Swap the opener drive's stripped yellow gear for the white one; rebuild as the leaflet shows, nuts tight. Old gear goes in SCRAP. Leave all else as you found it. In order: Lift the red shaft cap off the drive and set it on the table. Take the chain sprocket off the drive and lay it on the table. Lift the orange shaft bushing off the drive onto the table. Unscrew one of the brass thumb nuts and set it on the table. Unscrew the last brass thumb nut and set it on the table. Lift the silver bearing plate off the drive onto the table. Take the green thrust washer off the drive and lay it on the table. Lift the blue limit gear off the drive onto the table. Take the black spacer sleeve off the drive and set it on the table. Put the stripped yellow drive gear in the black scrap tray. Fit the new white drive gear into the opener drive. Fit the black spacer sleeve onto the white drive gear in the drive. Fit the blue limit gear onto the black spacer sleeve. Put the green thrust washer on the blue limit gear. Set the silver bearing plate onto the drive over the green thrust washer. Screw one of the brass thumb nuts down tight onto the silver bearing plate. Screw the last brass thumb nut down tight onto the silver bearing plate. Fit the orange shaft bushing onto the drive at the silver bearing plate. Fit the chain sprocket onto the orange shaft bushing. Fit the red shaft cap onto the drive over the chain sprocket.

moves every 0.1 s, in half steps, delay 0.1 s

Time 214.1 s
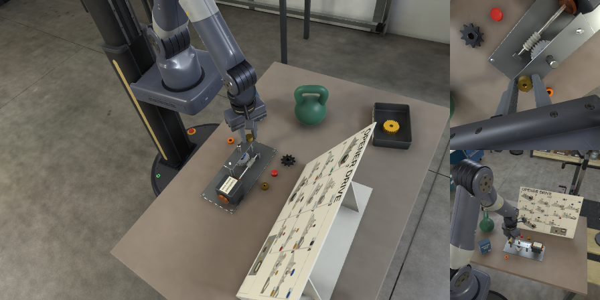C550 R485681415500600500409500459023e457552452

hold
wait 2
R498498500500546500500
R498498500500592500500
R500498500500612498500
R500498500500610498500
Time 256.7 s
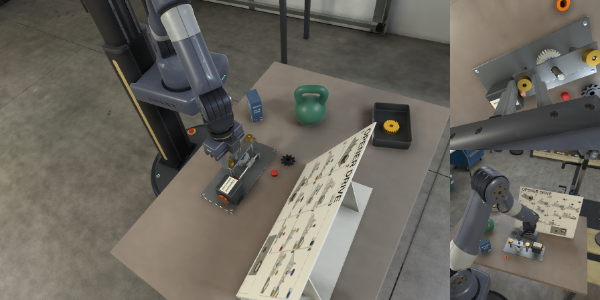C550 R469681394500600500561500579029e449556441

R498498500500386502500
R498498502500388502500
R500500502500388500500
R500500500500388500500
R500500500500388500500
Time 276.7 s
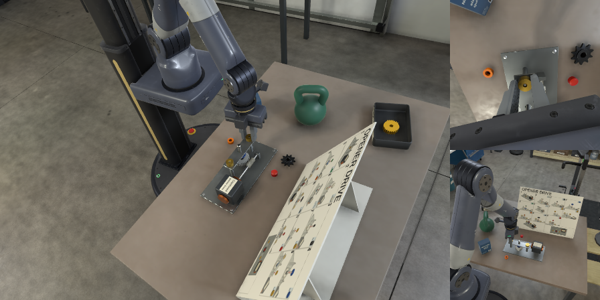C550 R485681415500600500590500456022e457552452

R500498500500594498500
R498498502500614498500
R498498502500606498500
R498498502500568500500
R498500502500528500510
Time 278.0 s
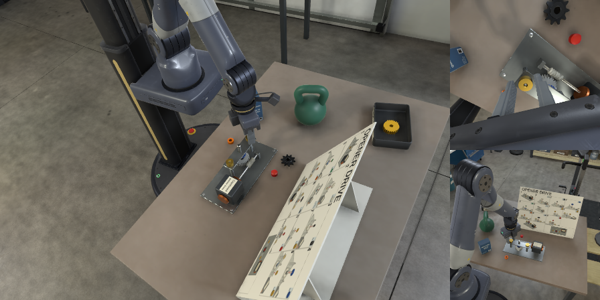C550 R485681415500600500528500404032e457552452

R496472502500498500500
R487468510500486500500
R476472519500472500500
R465486526500464502500
R460500529500462502500
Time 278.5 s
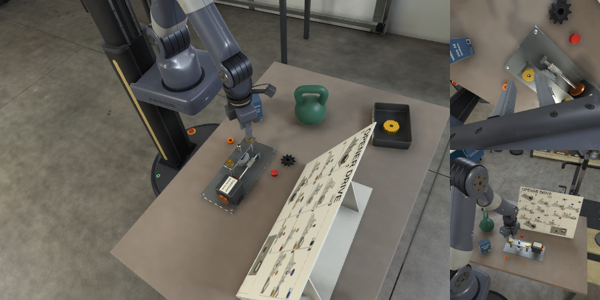C550 R482675417500600500538500408032e453549457

R458510529500462500500
R460518527500464500500
R465528526500464500500
R469536522500464500500
R476542517500464500500
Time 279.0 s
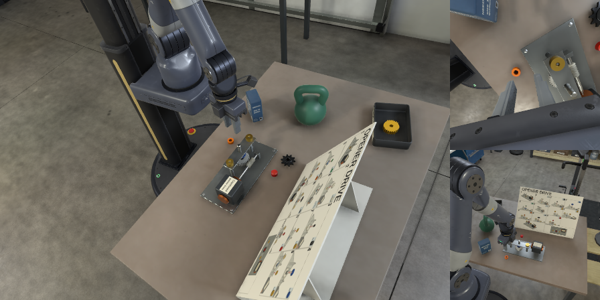C550 R472679425500600500567500426032e449547459

R484546512500464500500
R491546507502466502500
R496540503500472502500
R498524502500484500500
hold
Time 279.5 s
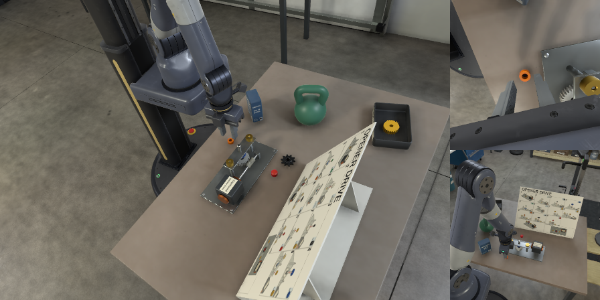C550 R468690428499600500587501451032e454552450

hold
hold
R500518500
R500536500
R500530500
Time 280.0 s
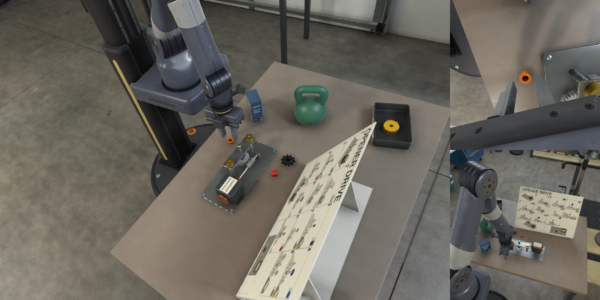C550 R468693428500600500588500453032e455554448

R500512500
hold
R498500500
R498498500500500500468
hold
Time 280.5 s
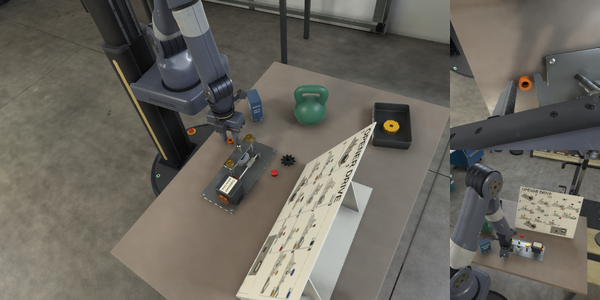C550 R468697428500600500588500453032e457556444

R500500500
hold
hold
hold
R500480500500492500500
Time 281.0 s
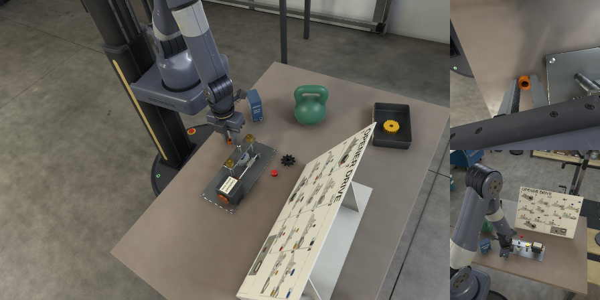C550 R468697428500600500588501453020e457556444

R500458500500482500500
R500442496500474500500
R503436490500468500500
R506438485500466500500
R507440479500466500500
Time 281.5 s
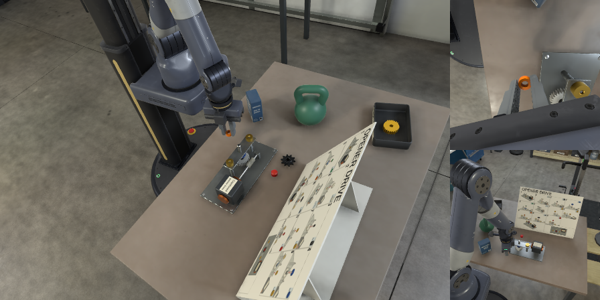C550 R468684426500600500596500473020e451549454

R510446469500466500500
R515452459500466500500
R520464452500466500500
R521472444500466500500
R521484442500466500500
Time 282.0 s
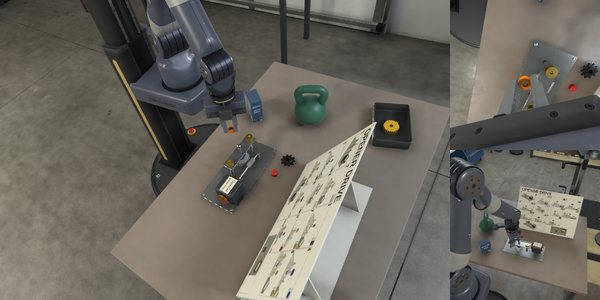C550 R472671416500600500600500505020e446546460

R521492442500466500500
R515508458500472500500
R509520475498478500500
R505516489498488500500
hold
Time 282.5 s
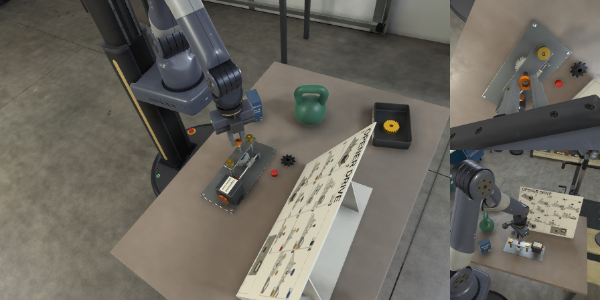C550 R477673405500600500595500530020e450550453

hold
hold
R498502502
R498504500
R498510500
R500516500
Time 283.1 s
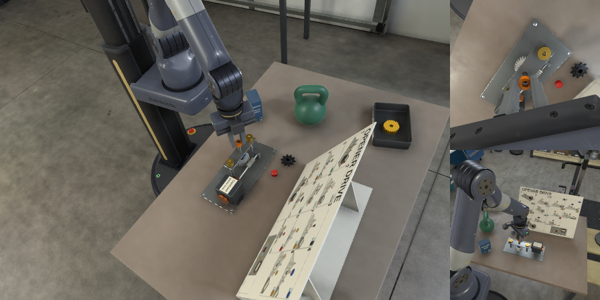C550 R477673404500600500595500531020e450550452

R500528502
R500538502
R500530500
R498516500
hold
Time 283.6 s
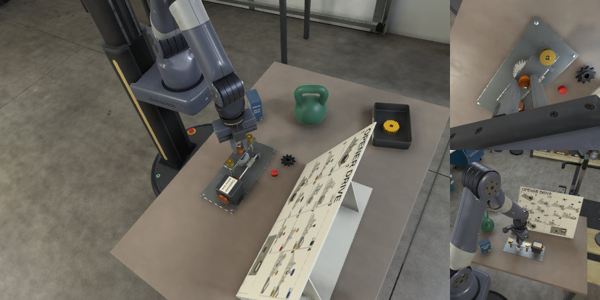C550 R477681404500600500595500531020e453553447

R500502502500500500511
hold
R500500500
hold
hold
hold
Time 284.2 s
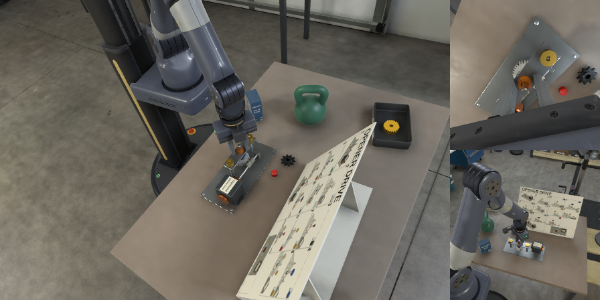C550 R477681404500600500595500531031e453554446

R498470500
R502442500500498500505
R518444500500490500500
R538464499500482500500
R561486495500474500500
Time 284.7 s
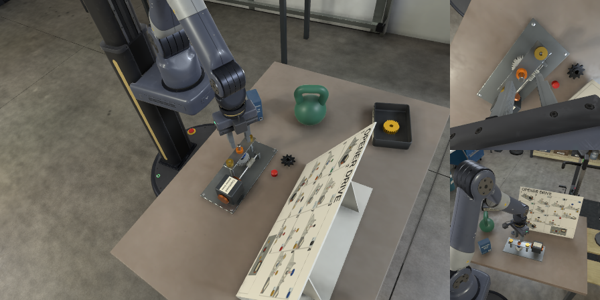C550 R480672404500600500593500536036e451550452

R575502493500470500500
R583512494500468500500
R583520494500468500500
R577532495500468500500
R569544494500468498500
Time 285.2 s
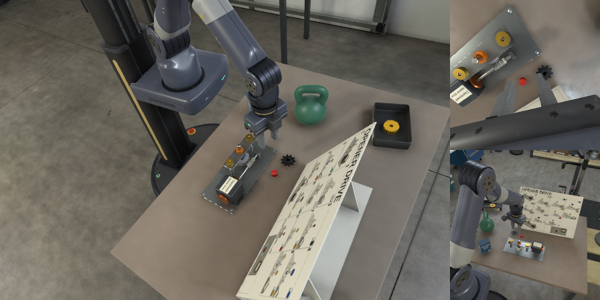C550 R500674402499600500580501560036e461555449

R557558495500468498500
R539564497500470500500
R522560499500474500500
R508542501500482498500
R500522500
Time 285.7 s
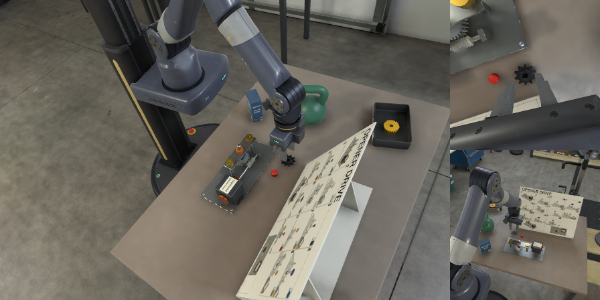C550 R512689401499600500561500579036e474567442

R498506500
R498498500498500500500
hold
hold
R498516500
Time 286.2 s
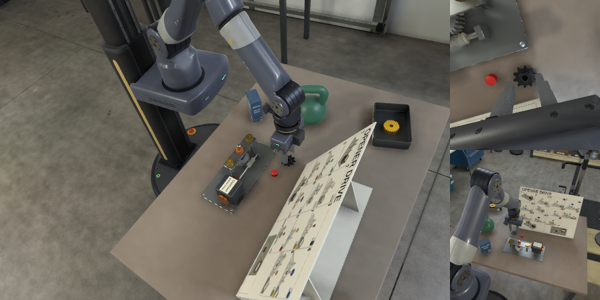C550 R512691401500600500559500581036e475568441

R498530502
R500524502
R500510500
hold
hold
R498500502500500500464
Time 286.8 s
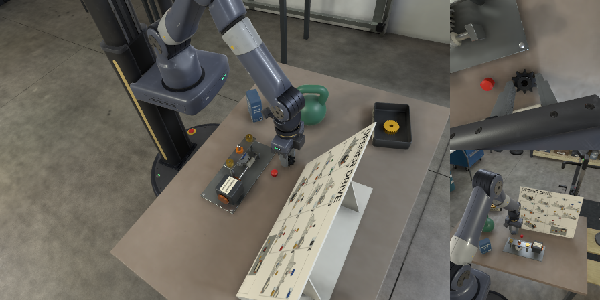C550 R512696401500600500559500581036e476571439

hold
hold
hold
hold
hold
R498478500
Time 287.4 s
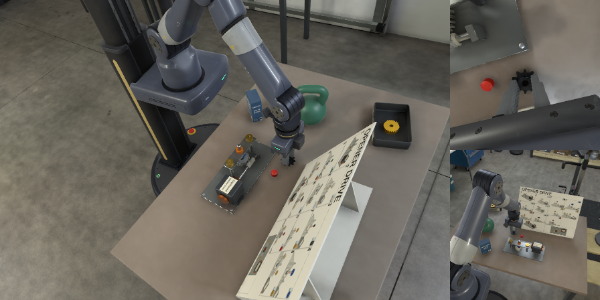C550 R512696401500600500559500581023e476571439

R496454500
R484428500
R469412502
R449414506
R433428508
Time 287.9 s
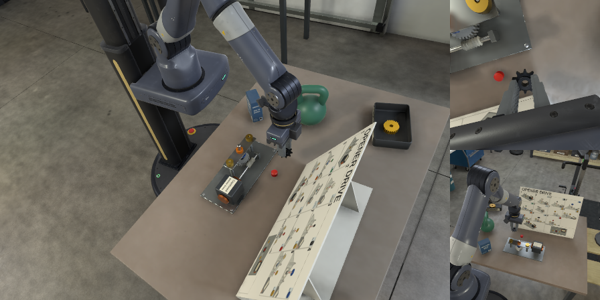C550 R509682401500600500559500581023e470562445

R416446508
R406462509
R400478508
R408492507
R433508506
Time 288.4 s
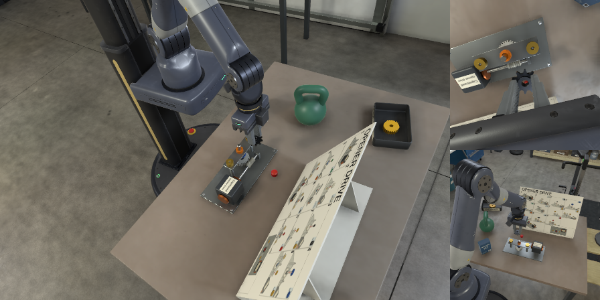C550 R487669404501600500559500581023e453551453

R461518503
R486514502
R496504500
hold
hold
R500502502
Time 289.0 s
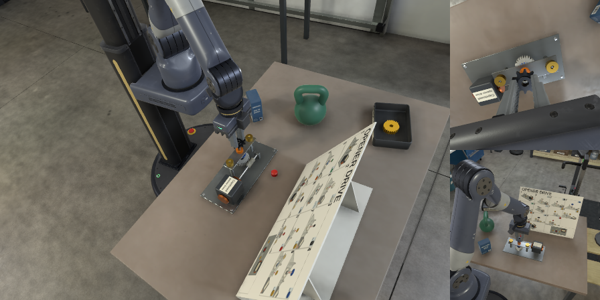C550 R477671404500600500559500581023e450550453

R500506502
R500510500
R500512500
R500518500
R498522502
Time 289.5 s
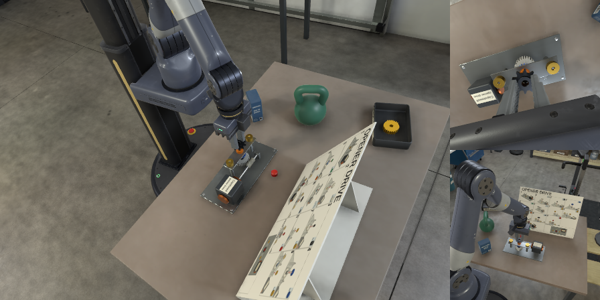C550 R477674404500600500559500581023e450550451

R498518502
R500510500
R500504500
R500502500500500500511
hold
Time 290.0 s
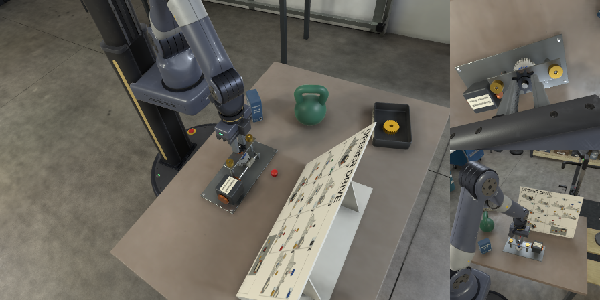C550 R477678404500600500559500581023e452552449

hold
hold
hold
hold
R500486502
R502470500
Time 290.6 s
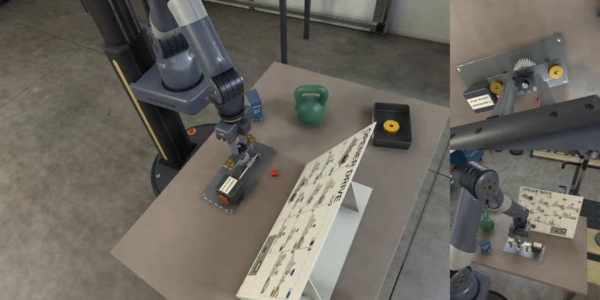C550 R477678404500600500559500581034e452552449

R513466492
R530472481500500500497
R554488470
R569506460
R574528456
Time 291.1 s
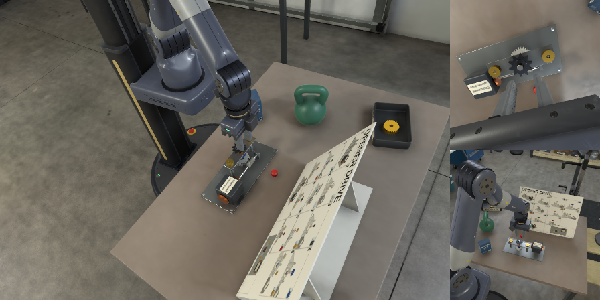C550 R483671401500600500559500581031e453552450

R569546460
R554564470
R537572480
R517562490
R506544497
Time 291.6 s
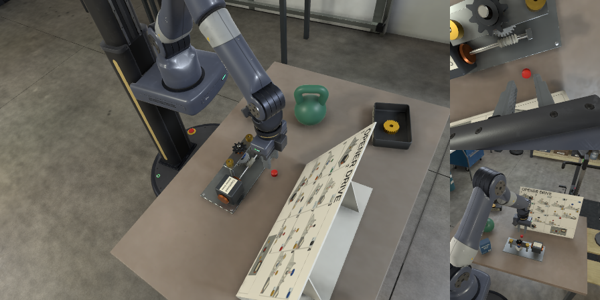C550 R500685391499600500559500581031e466565438

R500522500
hold
hold
hold
R498520502
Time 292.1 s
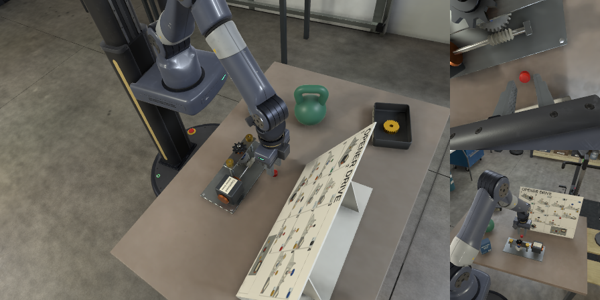C550 R501691391500600500559500581031e468569435

R498540500
R498534500
R498514500
hold
hold
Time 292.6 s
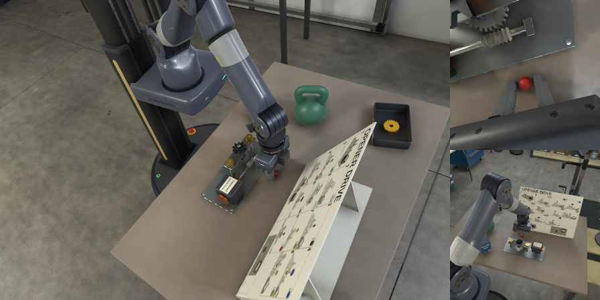C550 R500697391500600500559500581031e470572433

R500498502500500500469
hold
hold
hold
hold
hold
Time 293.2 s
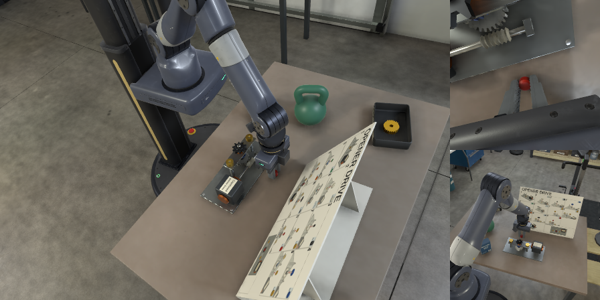C550 R500697391500600500559500581019e470572433

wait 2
R498474502
R496446503
R485418508
R472404515
R451410526
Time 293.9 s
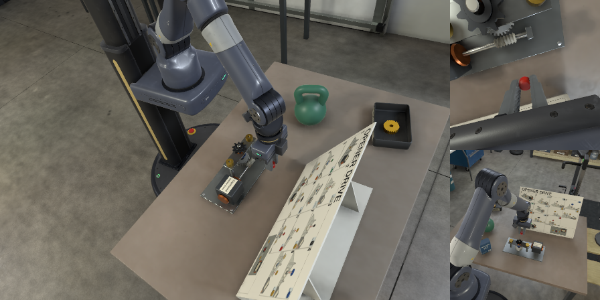C550 R498684392500600500559500581019e466566438

R433426538
R418450547
R416474548
R437500537
R465516520
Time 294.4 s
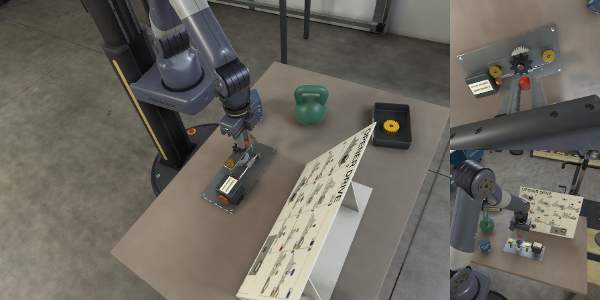C550 R480670403500600500559500581019e452551452

R485516508
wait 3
R500500500
hold
R500502500
hold
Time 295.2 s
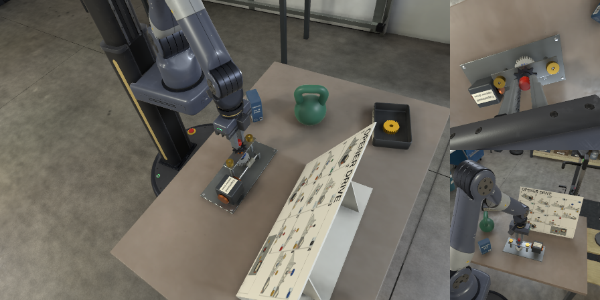C550 R477673404500600500559500581019e450550452

R500500500
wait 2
R500502500
R500504500
R500508502
R498510502
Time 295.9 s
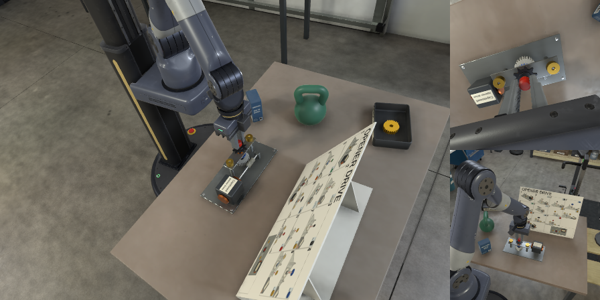C550 R477674404500600500559500581019e451551451

R498508500
R498506500
hold
R500502502500500500510
R500502500500500500509
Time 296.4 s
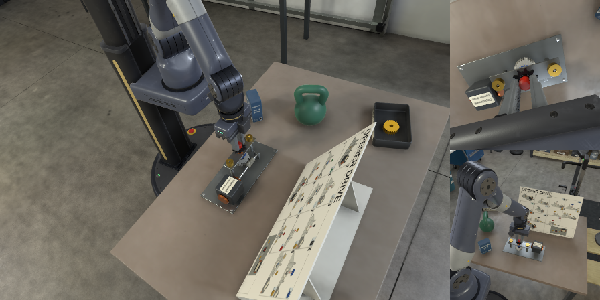C550 R477676404500600500559500581019e451551450

R500500500
hold
hold
hold
R500488500
R500476500
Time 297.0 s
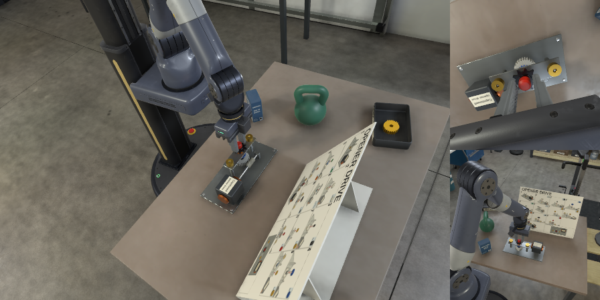C550 R477676404500600500559500581028e451551450

R498478500
R498486500
hold
hold
R500500502500500500472
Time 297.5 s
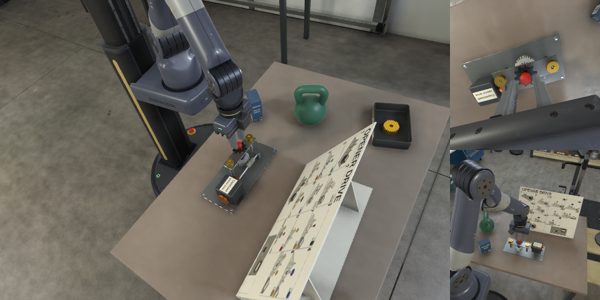C550 R477672404500600500559500581028e450550452

hold
hold
hold
hold
hold
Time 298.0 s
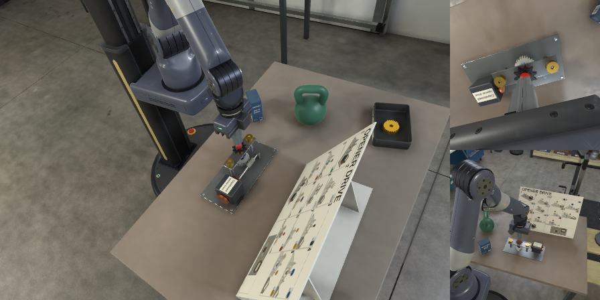C550 R477672404500600500559500581000e450550452

hold
R500504500
R500510500
R500514500
R498514500
R498520500
